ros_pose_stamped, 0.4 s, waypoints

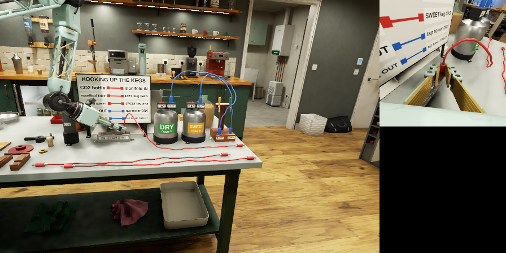R 461 590 76, 73 44 -53, 51 -86 0, 17. Camera 614 -580 497, 18 93 -33, 98 -18 5
pose: {position: {x: 0.4606, y: 0.5904, z: 0.0763}, orientation: {x: -0.843, y: -0.232, z: -0.467, w: 0.130}}
gripper: {position: 0.0172}

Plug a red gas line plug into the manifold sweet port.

pose: {position: {x: 0.4613, y: 0.5912, z: 0.0633}, orientation: {x: -0.847, y: -0.233, z: -0.460, w: 0.126}}
gripper: {position: 0.0000}
